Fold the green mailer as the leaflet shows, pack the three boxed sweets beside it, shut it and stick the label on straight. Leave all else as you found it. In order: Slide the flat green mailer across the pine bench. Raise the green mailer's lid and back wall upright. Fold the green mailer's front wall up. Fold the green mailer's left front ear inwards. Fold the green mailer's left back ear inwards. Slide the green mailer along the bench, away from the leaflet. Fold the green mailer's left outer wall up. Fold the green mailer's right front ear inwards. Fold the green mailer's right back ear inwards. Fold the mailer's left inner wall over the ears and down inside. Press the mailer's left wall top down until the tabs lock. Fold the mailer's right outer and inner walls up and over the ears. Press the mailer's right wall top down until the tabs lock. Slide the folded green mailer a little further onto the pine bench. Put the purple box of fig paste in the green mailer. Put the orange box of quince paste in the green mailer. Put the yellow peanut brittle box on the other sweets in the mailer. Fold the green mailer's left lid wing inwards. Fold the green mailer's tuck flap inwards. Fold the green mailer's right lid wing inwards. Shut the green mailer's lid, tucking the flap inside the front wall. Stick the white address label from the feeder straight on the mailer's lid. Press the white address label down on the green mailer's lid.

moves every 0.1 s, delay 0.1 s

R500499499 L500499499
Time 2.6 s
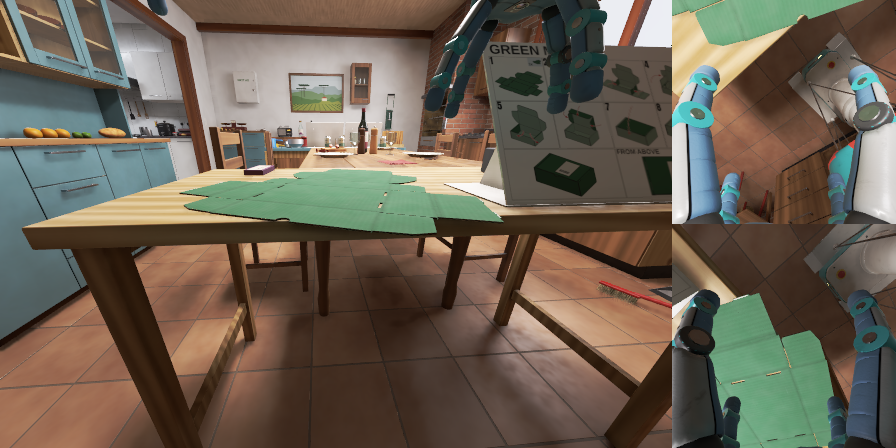C520 R541491314500600500402500481126t500427623i572500623m500572623r428500623e611448299 L459469301499600499598501520126t500573623i573500623m500427623r427500623e398427265 E489521

R500496499 L500496499
R500491499e500500502 L500491498e500500503
R500485499e499498502 L501485498e500497504
R501480499501500500500e499494502 L501480499501500500500e501493504
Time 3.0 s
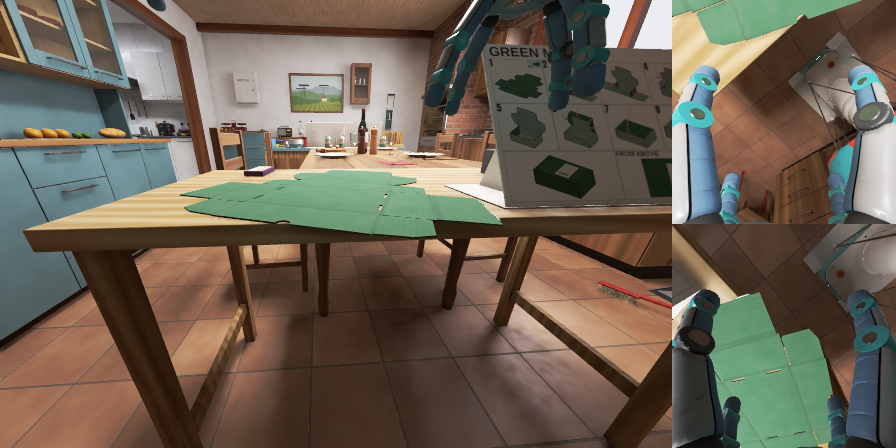C520 R541490314500600500402500481126t500427623i572500623m500572623r428500623e610450300 L459468301499600499598501520126t500573623i573500623m500427623r427500623e398429265 E489521

R500476498e498489501 L500475499e501489503
R500474498e498485500 L500474498e502485501
R500477499e498486500 L500477499e502485500
R501481500e499487500 L500481499e501486500
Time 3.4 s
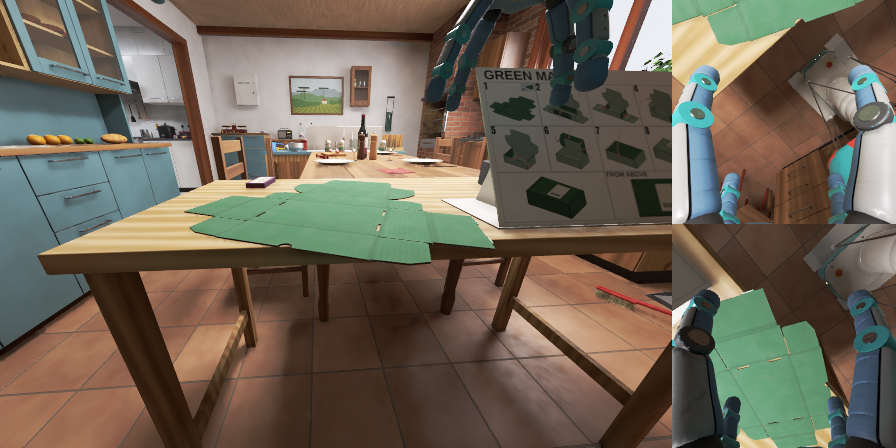C520 R541489314500600501402500481126t500427623i572500623m500572623r428500623e610454300 L459467301499600500598501520126t500573623i573500623m500427623r427500623e398433267 E489521

R500481500e499486499 L500481499e501485500
R500479499e499485499 L500479499e502484500
R500480498e499485499 L500480499e502485500
R500481499e499486499 L501481499e501486500
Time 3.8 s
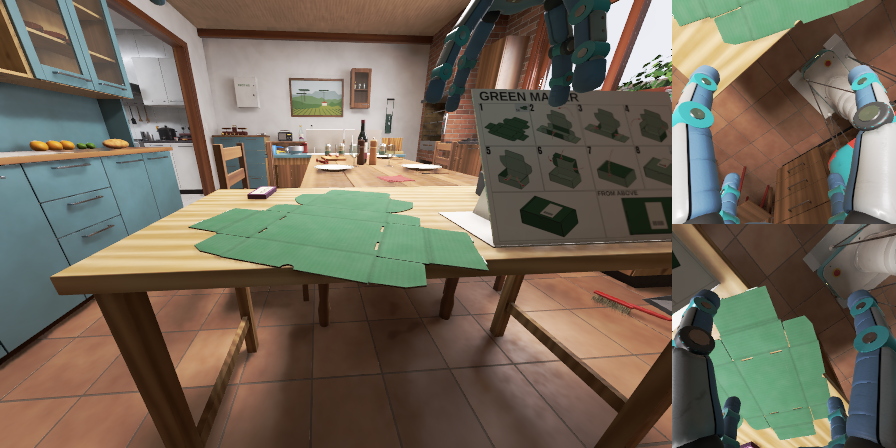C520 R541489314500600501402500481126t500427623i572500623m500572623r428500623e609456300 L459467301499600500598501520126t500573623i573500623m500427623r427500623e399435267 E489521

R500482500e499487500 L500482499e501486501
R500479499e499485500 L500479500e501484500
R500479499e499484500 L500479499e502483500
R500480499e499485500 L500481499e501484500
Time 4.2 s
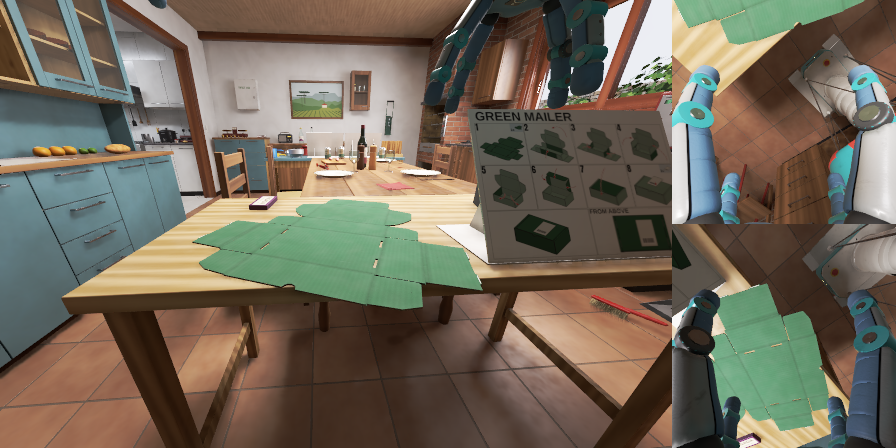C520 R541489314500600501402500481126t500427623i572500623m500572623r428500623e608458300 L459468301499600500598501520126t500573623i573500623m500427623r427500623e399437267 E489521

R500481499e499485500 L500481500e501485501
R500479499e499485500 L500479500e502484501
R500480500e498486500 L500480499e501485501
R500483500e499488500 L500483499e501487502
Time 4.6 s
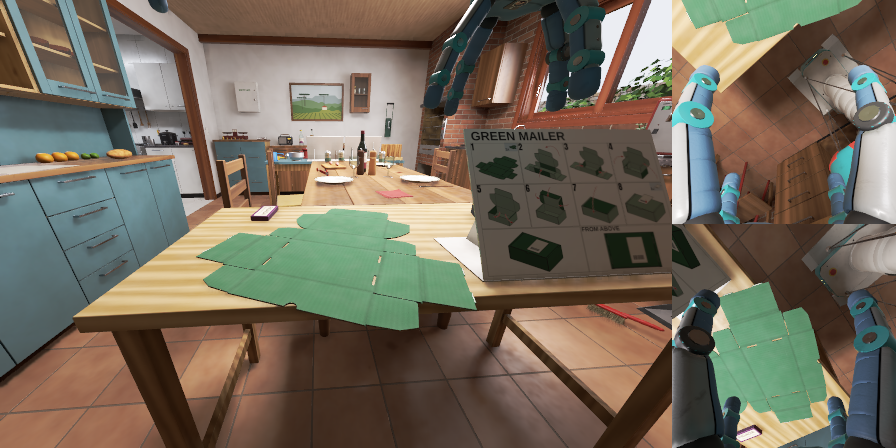C520 R541490315500600501402500481126t500427623i572500623m500572623r428500623e608461300 L458468302499600500598501520126t500573623i573500623m500427623r427500623e400439267 E489521

R500488499499500500500e500491500 L500488499e500490502
R500494499e499498501 Le500497503
Re500503501 L501498499499500500500
hold
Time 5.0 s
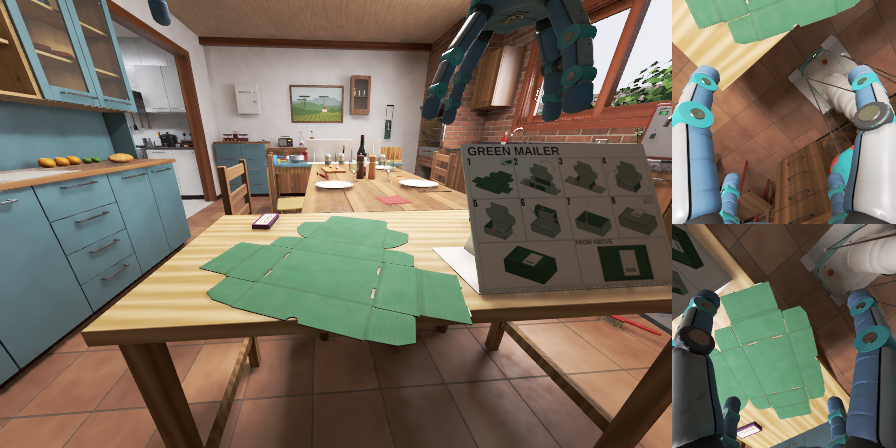C520 R541493315500600499402500481126t500427623i572500623m500572623r428500623e607463301 L459471302499600500598501520126t500573623i573500623m500427623r427500623e400441268 E489521

hold
hold
hold
E513500
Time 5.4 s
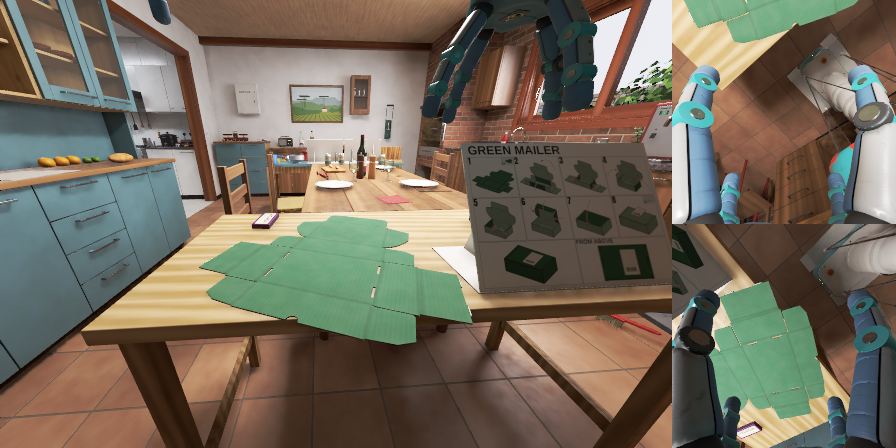C520 R541492315500600500402500481126t500427623i572500623m500572623r428500623e607463301 L459471302499600499598501520126t500573623i573500623m500427623r427500623e400441268 E489521

E539499
E573499
E603498
E624498
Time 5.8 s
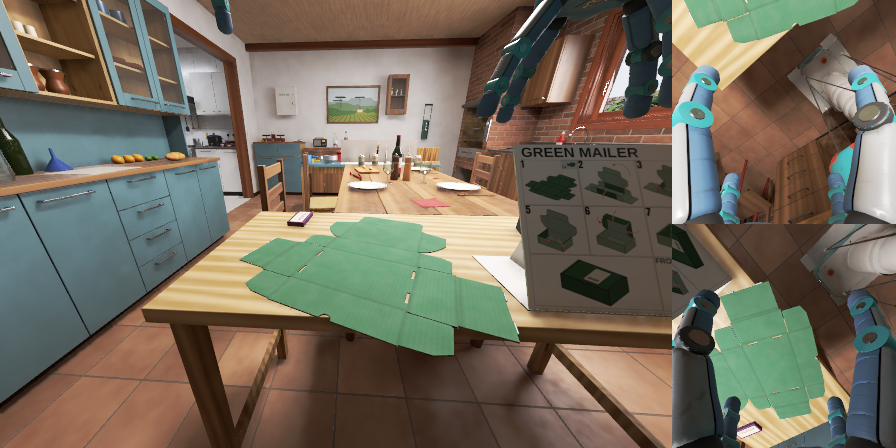C520 R562492302500600500400500506126t500427623i572500623m500572623r428500623e623463271 L479471310499600499600501494126t500573623i573500623m500427623r427500623e414441292 E504521

E632498
E625498
E603498
E568499
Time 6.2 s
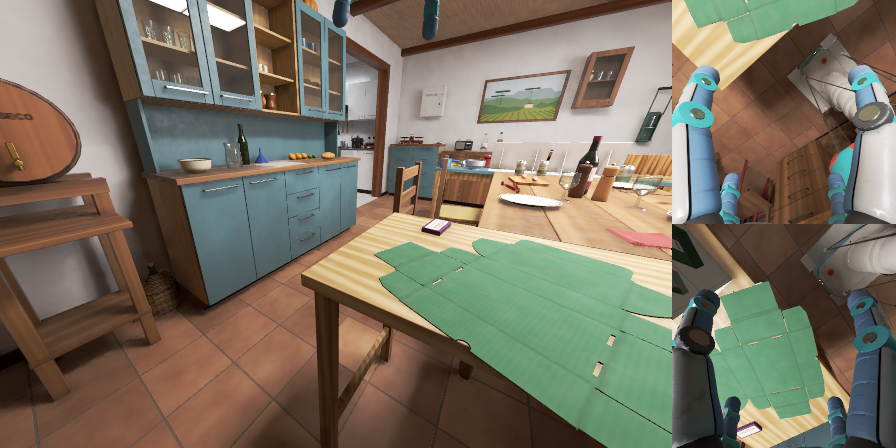C520 R591493264500600500415500553126t500427623i572500623m500572623r428500623e629464208 L522471310499600500585501448126t500573623i573500623m500427623r427500623e456441325 E532520

hold
hold
hold
hold
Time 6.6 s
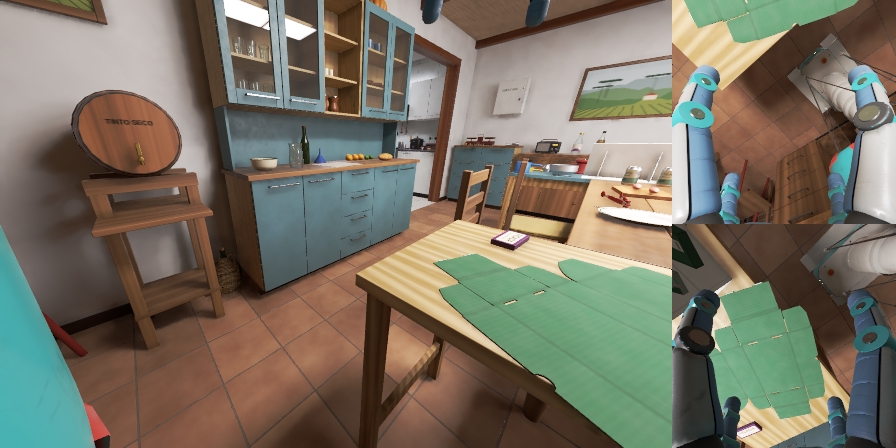C520 R596493247500600500425500567126t500427623i572500623m500572623r428500623e624464186 L536471305499600500575501434126t500573623i573500623m500427623r427500623e474441331 E542520

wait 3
E493500
E475500
E448500
E417500
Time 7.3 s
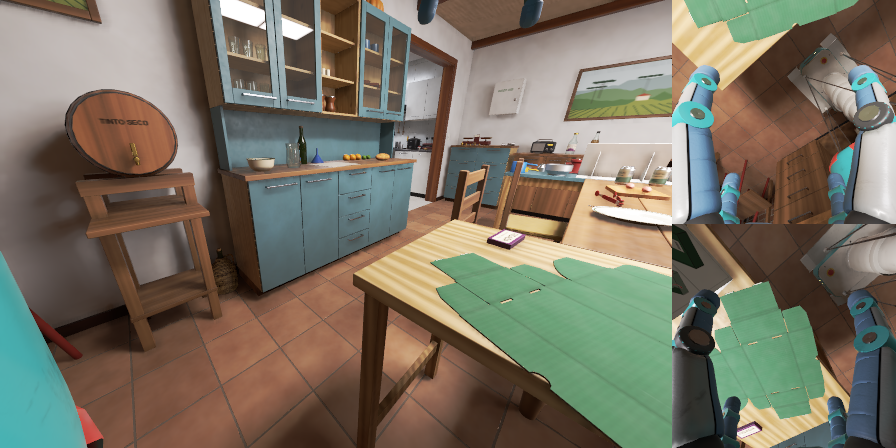C520 R595493250500600500423500564126t500427623i572500623m500572623r428500623e626464190 L533471306499600500577501436126t500573623i573500623m500427623r427500623e470441330 E540520

E389500
E366500
E349500
E340500
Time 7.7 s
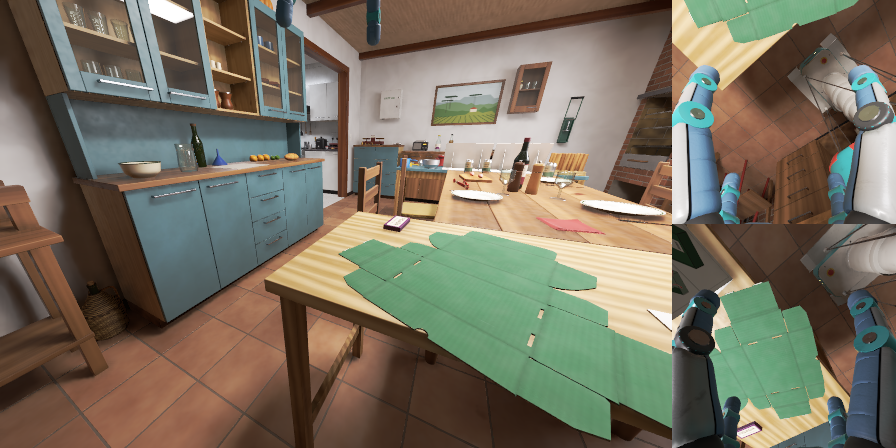C520 R571493294500600500402500518126t500427623i572500623m500572623r428500623e627464256 L490471312499600499598501482126t500573623i573500623m500427623r427500623e423441302 E511520

E338500
E344500
E358500
E378500
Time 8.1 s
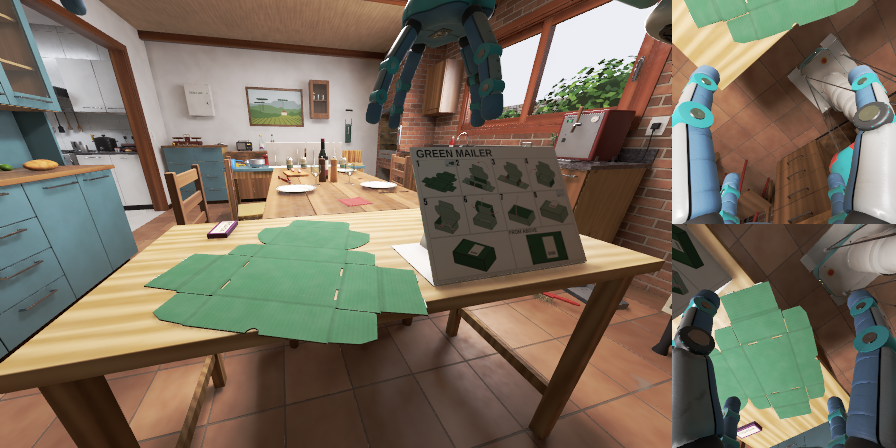C520 R510493323500600500413500450126t500427623i572500623m500572623r428500623e578464331 L437471285500600499587501550126t500573623i573500623m500427623r427500623e392441234 E471520

E405500
E436500
hold
hold
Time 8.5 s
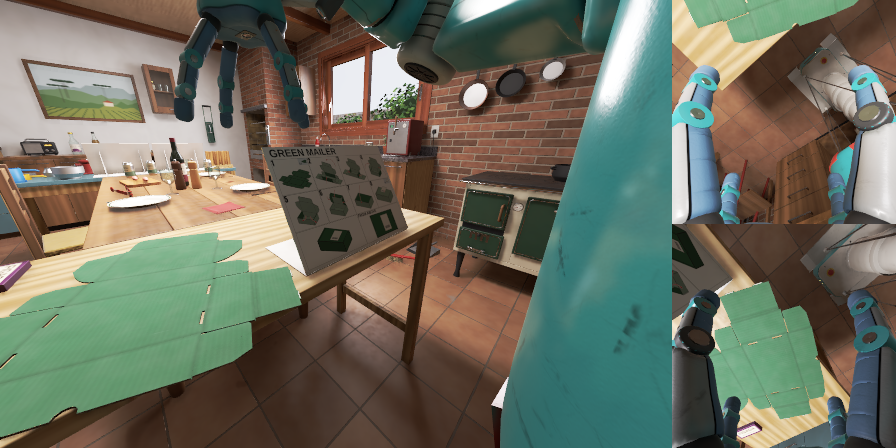C520 R473493320500600500438500422126t500427623i572500623m500572623r428500623e533464352 L419471256500600499562501579126t500573623i573500623m500427623r427500623e397441193 E449520

hold
hold
hold
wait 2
B500500502
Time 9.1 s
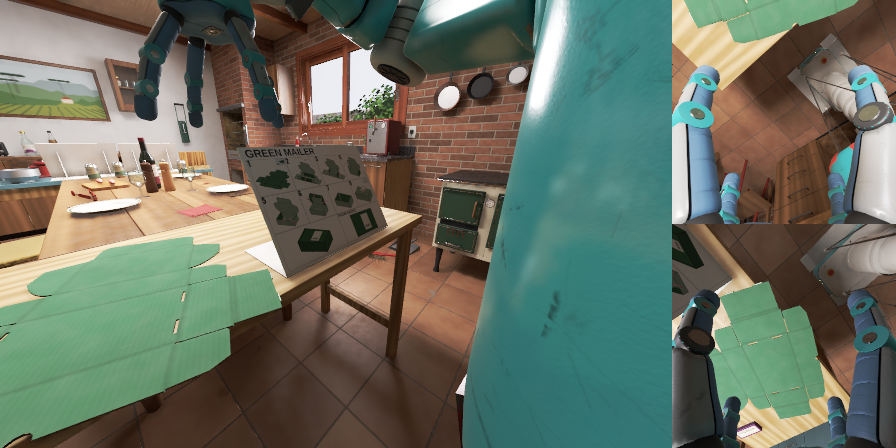C520 R469493318500600500442500419126t500427623i572500623m500572623r428500623e526464353 L418471252500600499558501582126t500573623i573500623m500427623r427500623e398441188 E446520

B500500511
B500500524
L500498498 B500501537
B500502548
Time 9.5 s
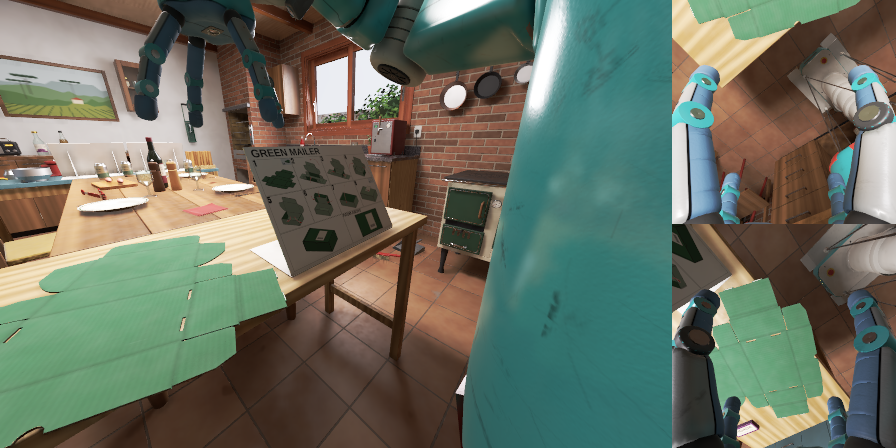C520 R469493318500600500442500419126t500427623i572500623m500572623r428500623e524464354 L418471252500600499558501582126t500573623i573500623m500427623r427500623e399441186 E446520

B500503557
R499499500 B500505565
R499499499 L500499499 B500507570
B500510571
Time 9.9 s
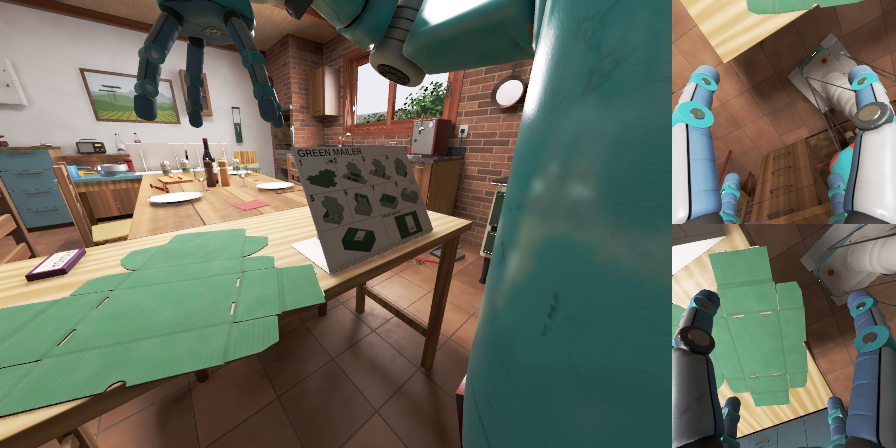C520 R468493318500600500442500419126t500427623i572500623m500572623r428500623e526464353 L418471252500600499558501582126t500573623i573500623m500427623r427500623e398441188 E446520

B500512571
B501515570
B502517567
B503520560
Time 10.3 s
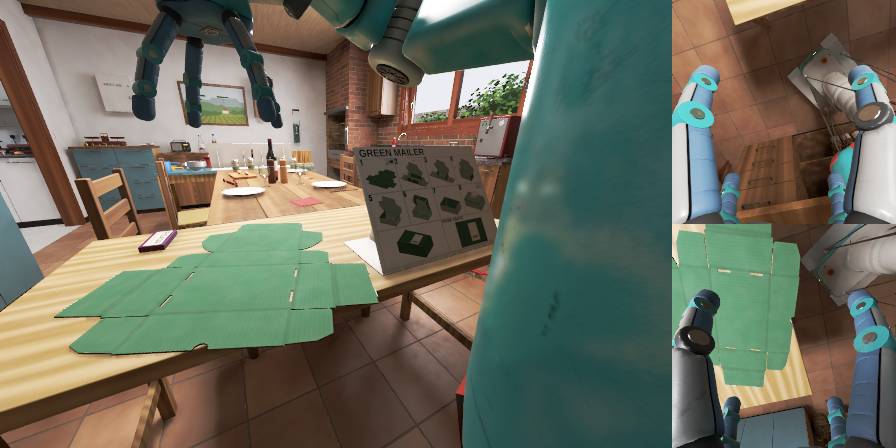C520 R468493318500600500442500419126t500427623i572500623m500572623r428500623e526464353 L418471252500600499558501582126t500573623i573500623m500427623r427500623e398441187 E446520

B503522550
B503524535
B502526524
B502527513
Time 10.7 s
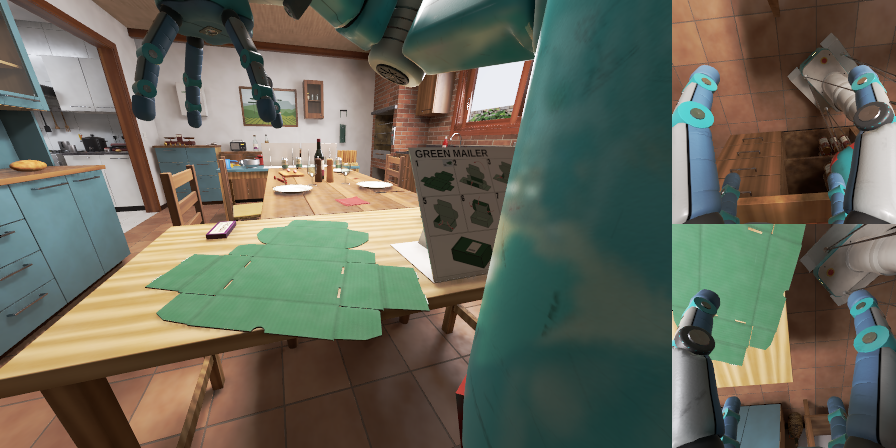C520 R468493318501600500442500419126t500427623i572500623m500572623r428500623e526464353 L418471252500600499558501582126t500573623i573500623m500427623r427500623e398441187 E446520

R503498499 B504528507
B511528494
R500499500 B523528475
L498501504 B535527457
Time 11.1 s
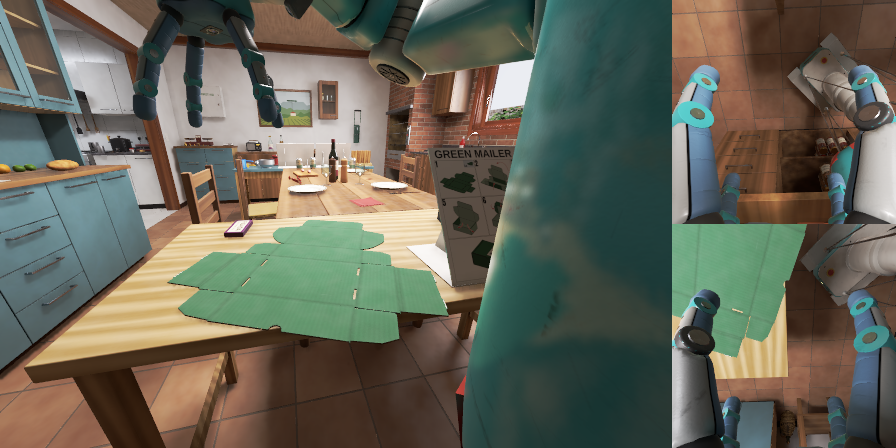C519 R469492318500600500442500418126t500427623i572500623m500572623r428500623e524464355 L418470252500600499558501582126t500573623i573500623m500427623r427500623e396442189 E446520

R499501503 B545525441
B553523432
R501499500 L501498500 B558520428
R500499501 B561517426
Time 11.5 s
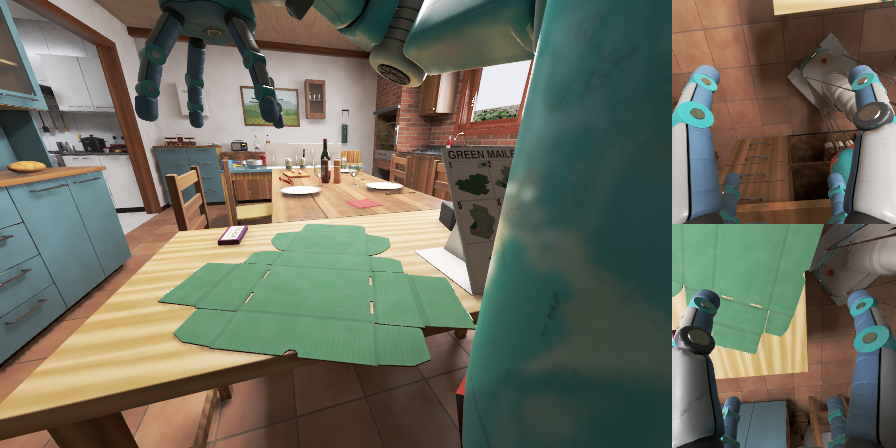C519 R469493318500600500442500419126t500427623i572500623m500572623r428500623e526464354 L418471252500600499558501582126t500573623i573500623m500427623r427500623e398442188 E446520

B561514425
B558512428
L502498499 B552509435
B543507443
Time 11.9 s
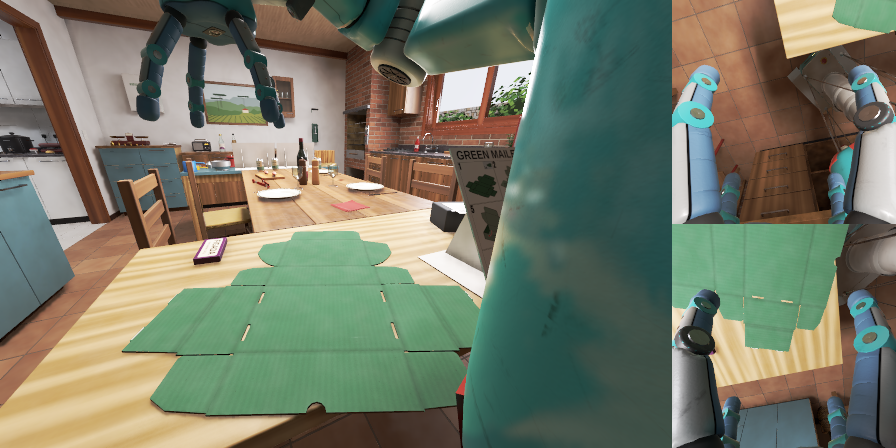C520 R469493318501600500442500419126t500427623i572500623m500572623r428500623e527464354 L418471252500600499558501582126t500573623i573500623m500427623r427500623e396441190 E446520

B532506452
B519505462
hold
hold
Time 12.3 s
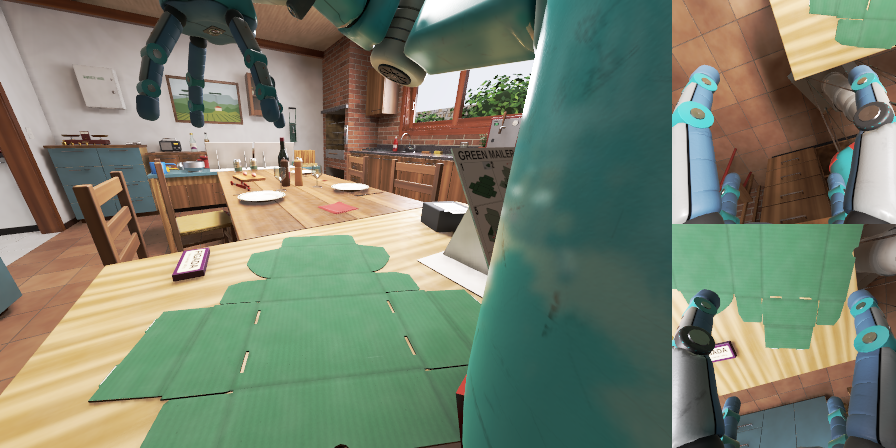C520 R469493318501600500442500419126t500427623i572500623m500572623r428500623e528463353 L418471252500600499558501582126t500573623i573500623m500427623r427500623e399441188 E446520

L500499498
R498499500 L499500499
hold
L502498499
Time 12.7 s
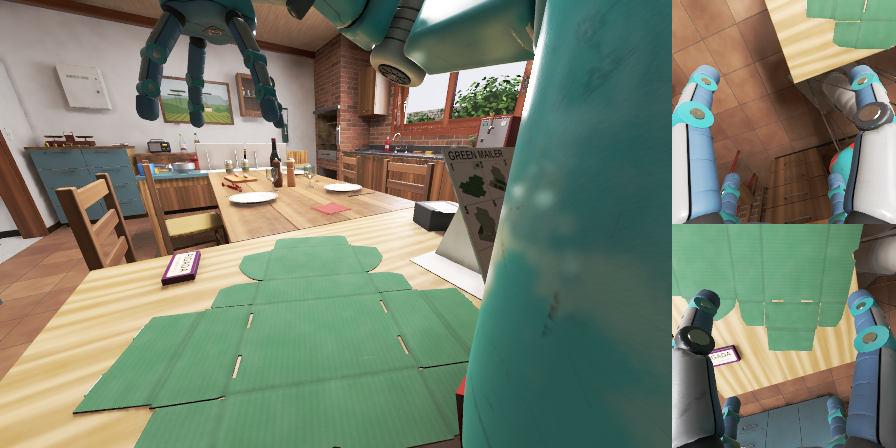C520 R469493318501600500442500419126t500427623i572500623m500572623r428500623e527464353 L418471252500600499558501582126t500573623i573500623m500427623r427500623e399441188 E446520

hold
hold
hold
hold
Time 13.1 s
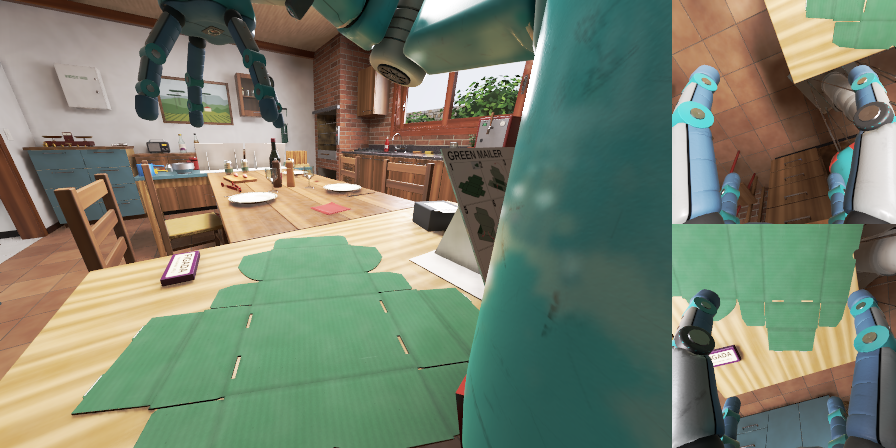C520 R469492318500600500442500419126t500427623i572500623m500572623r428500623e526464353 L418471252500600499558501582126t500573623i573500623m500427623r427500623e398441188 E446520

B498500496
B494500485
B488500472
R503498499 B483499460
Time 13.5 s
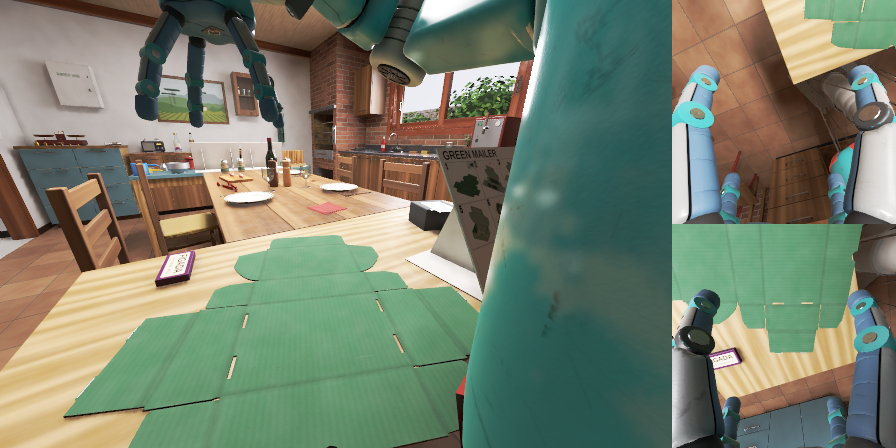C520 R469493318501600500442500419126t500427623i572500623m500572623r428500623e527464353 L418471252500600499558501582126t500573623i573500623m500427623r427500623e399441187 E446520

R503498499 L503498499 B478498450
B475496438
R501499500 L501499501 B473495429
R501499500 B473494422
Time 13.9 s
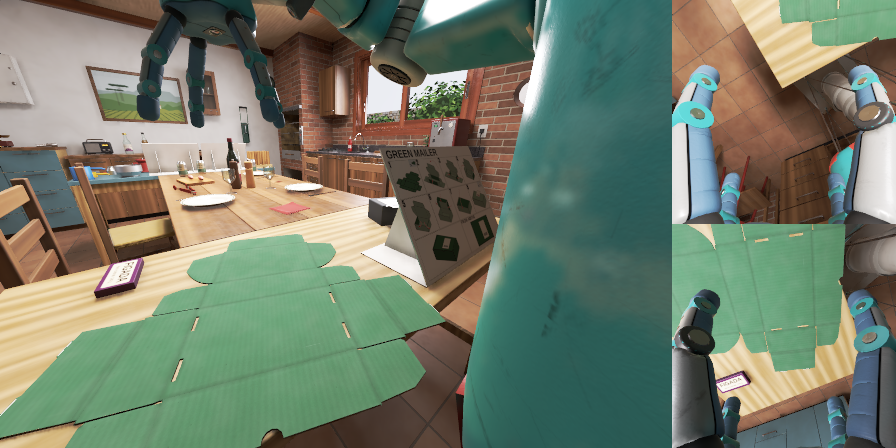C520 R469492319500600500442500419126t500427623i572500623m500572623r428500623e527464354 L418471252500600499558501582126t500573623i573500623m500427623r427500623e398441188 E446520

B475492419
B479491421
B483490429
B488488444
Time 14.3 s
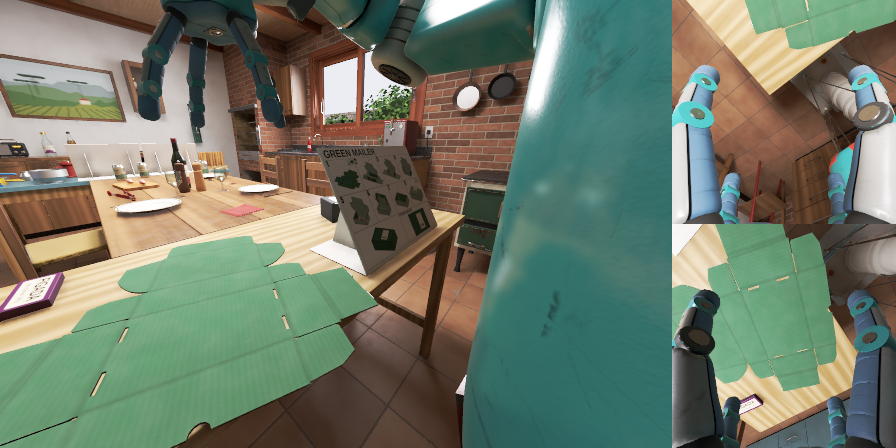C519 R469492319500600500442500418126t500427623i572500623m500572623r428500623e527464354 L418471253500600499558501582126t500573623i573500623m500427623r427500623e398441188 E446520

B493487465
L499499499
R498499500
R500498498 L501498497
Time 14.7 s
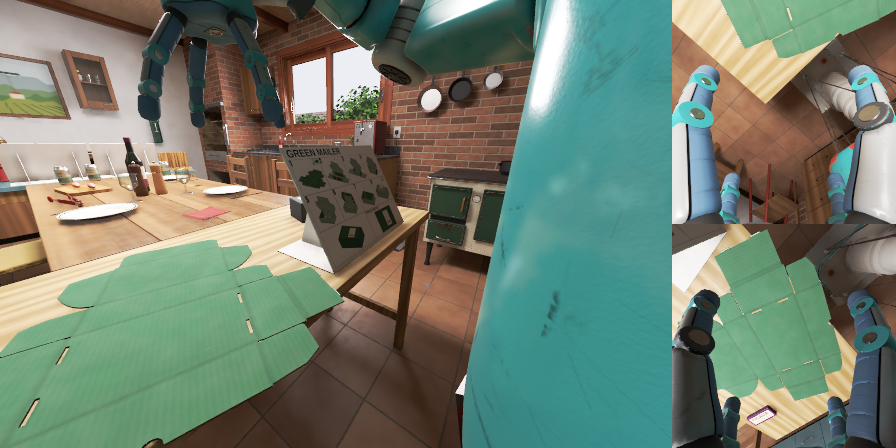C520 R469493319500600500442500418126t500427623i572500623m500572623r428500623e527464353 L418471253500600499558501582126t500573623i573500623m500427623r427500623e399441188 E446520

hold
hold
hold
R500499500
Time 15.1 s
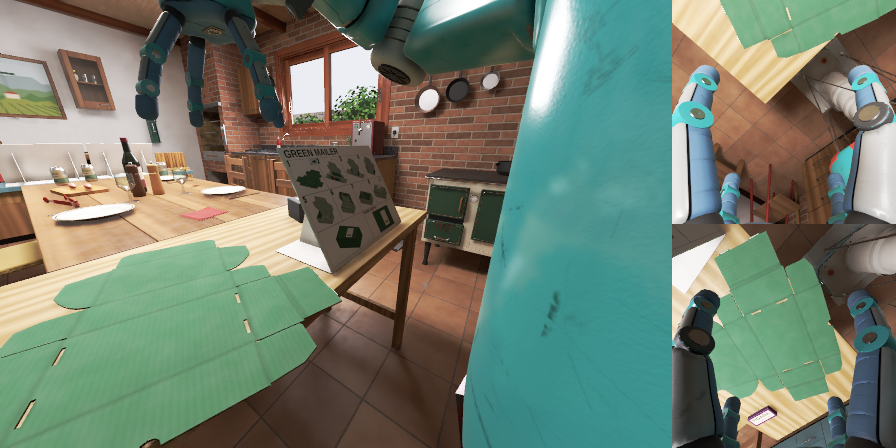C519 R469492318500600500442500418126t500427623i572500623m500572623r428500623e526464354 L418471252500600499558501582126t500573623i573500623m500427623r427500623e398441188 E446520

hold
hold
B500500500 E502500
E515506
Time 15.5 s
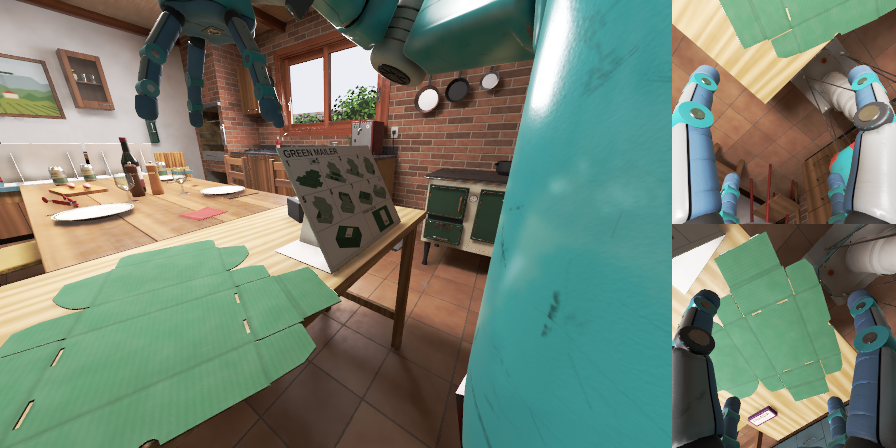C520 R469492318500600500442500419126t500427623i572500623m500572623r428500623e526464354 L418471252500600499558501582126t500573623i573500623m500427623r427500623e398441188 E446520

E542518
E576532
E606545
E626554
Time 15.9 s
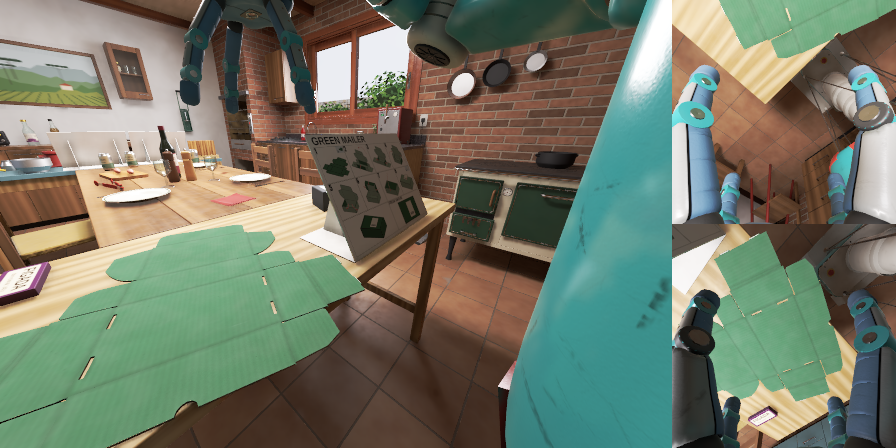C523 R483491322500600500430500428126t500427623i572500623m500572623r428500623e545462348 L423469264500600499569501572126t500573623i573500623m500427623r427500623e394440204 E454524

E633556
E625553
E603543
E569529
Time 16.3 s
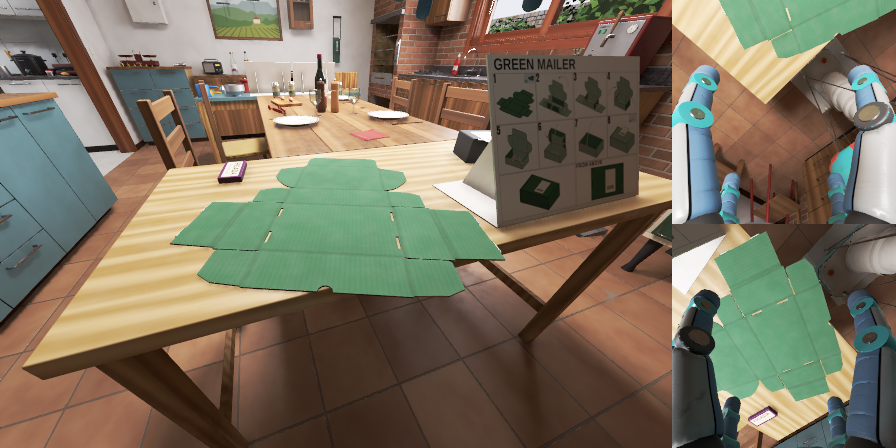C537 R536485319500600500403500476126t500427623i572500623m500572623r428500623e603457308 L455464301499600499597501525126t500573623i573500623m500427623r427500623e398434265 E486537

hold
hold
hold
hold
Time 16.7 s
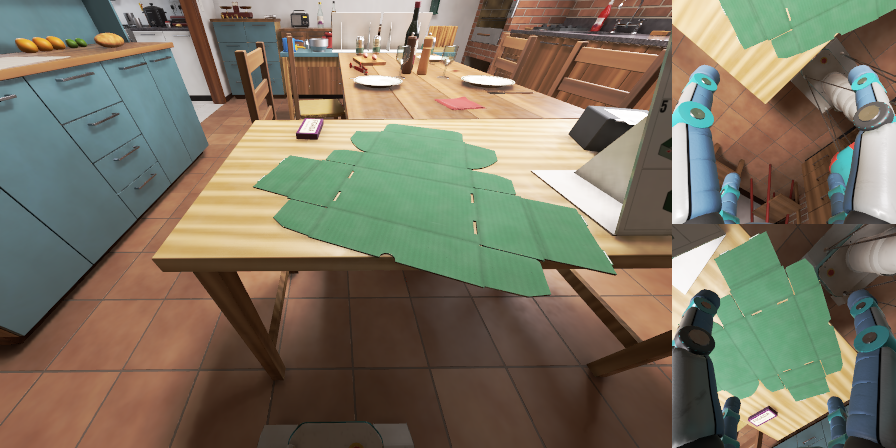C542 R557483309500600500400500499126t500427623i572500623m500572623r428500623e619454282 L473462311499600499600501501126t500573623i573500623m500427623r427500623e410432289 E500543

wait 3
Lt500493503i496500502m500504502r504500502
Lt500469509i483500506m500517506r517500506
Lt500442506i464500509m500536509r536500509
Lt500423491i455500506m500545506r545500506
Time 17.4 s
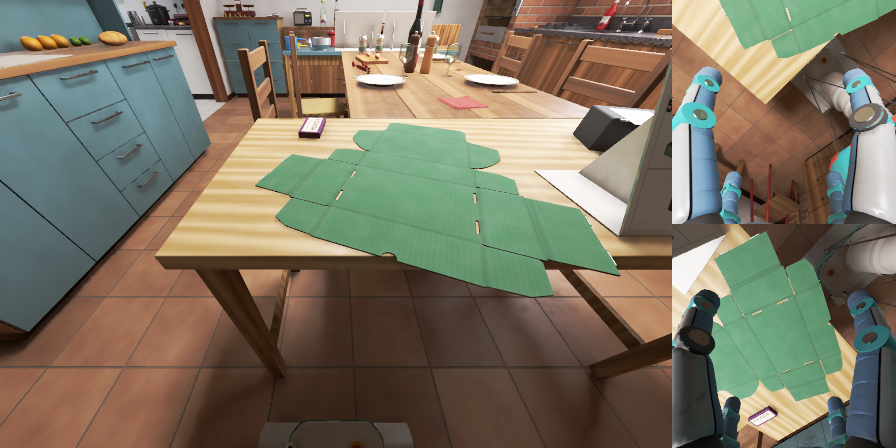C542 R557483308500600500400500500126t500427623i572500623m500572623r428500623e619454282 L474462311499600499600501501119t500564627i569500625m500431625r431500625e410432289 E500543

Lt500433480i459500502m500541502r541500502
hold
Lt500483489
Lt500493495
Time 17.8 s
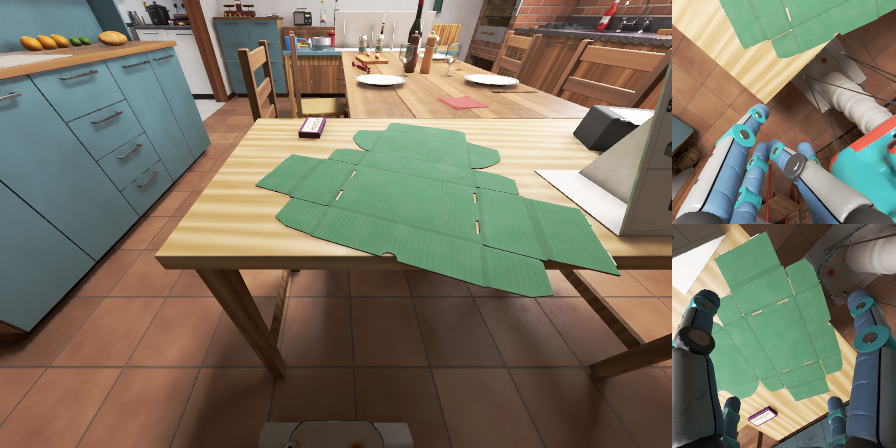C542 R557483308500600500400500500126t500427623i572500623m500572623r428500623e619454282 L474462311499600499600501501000t500483616i524500631m500476631r476500631e410432289 E500543

hold
Rt500506503i497500502m500497502r503500502
Rt500526508i483500506m500483506r517500506 Lm500506499
Rt500554507i464500509m500464509r536500509
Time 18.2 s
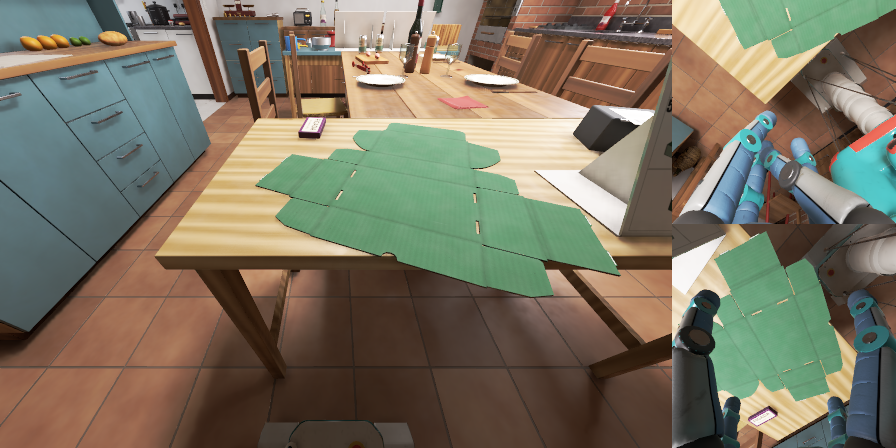C542 R557483308500600500400500500126t500431625i571500624m500571624r429500624e619454282 L474461311499600499600501501000t500481615i518500630m500476631r482500630e410432289 E500543

Rt500574494i455500506m500455506r545500506 Lt500496496
Rt500571480i459500502m500459502r541500502 Lm500505499
Lt500497497
Rt500521487 Lt500496497
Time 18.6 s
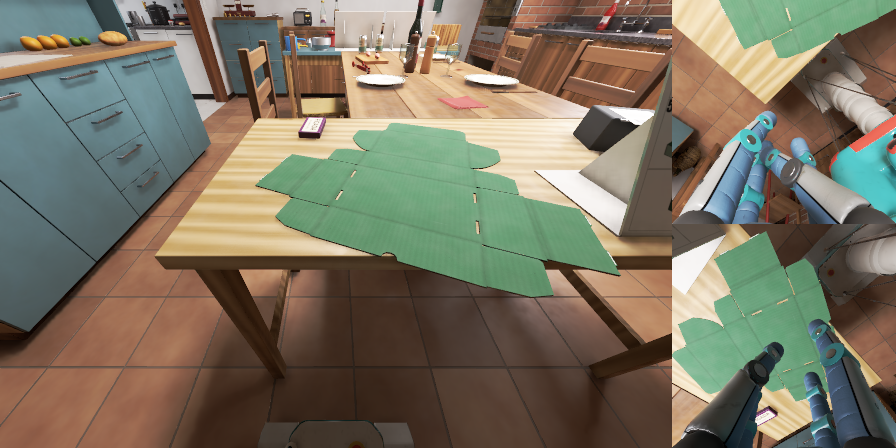C542 R557483308500600500400500500017t500501625i532500632m500532632r468500632e619454282 L474461311499600499600501501000t500482615i518500630m500476632r482500630e410432289 E500543

Rm500497500
Rm500496499
L500499499t500497497
Rm500495499 L503501499499499499500
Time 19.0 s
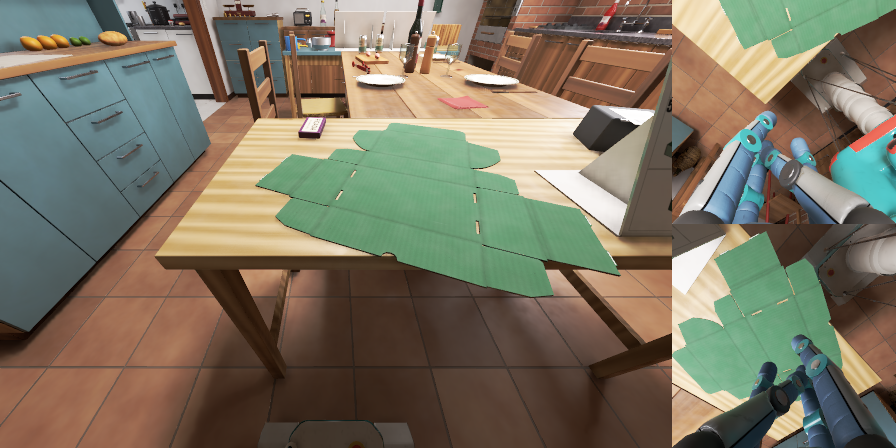C542 R557483308500600500400500500000t500519615i518500631m500525632r482500631e619454282 L474462311499600499600501501000t500482615i518500630m500476631r482500630e410432289 E500543

L507503499498497496500
Rm500498499 L511506499496496494500t500496496
L515508499494494492500e501507503
L519510499492491490500e502508504
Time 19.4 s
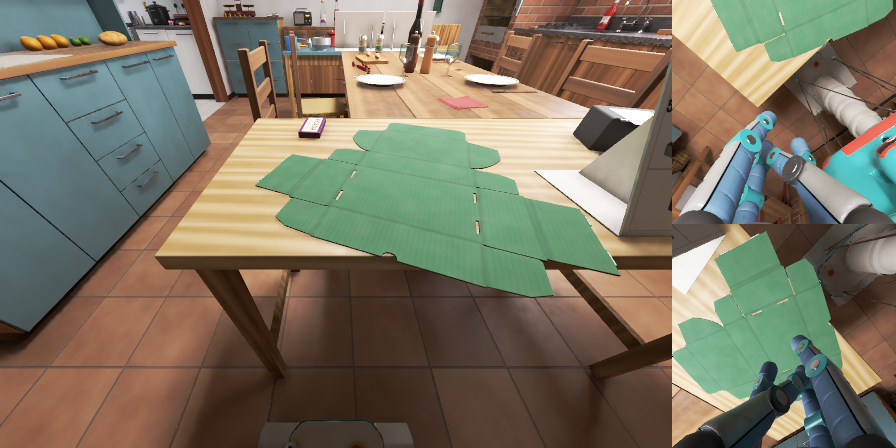C542 R557483308500600500400500500000t500519614i518500631m500524631r482500631e619454282 L478464311506600495600494506000t500482615i518500630m500477631r482500630e410435291 E500543

Rm500497499 L524512499490489488500e502512505
Rm500496499 L528513500488487486500t500496496m500504499e503515506
L531513501486485485500e503516506
L534512502484482484500e504519507
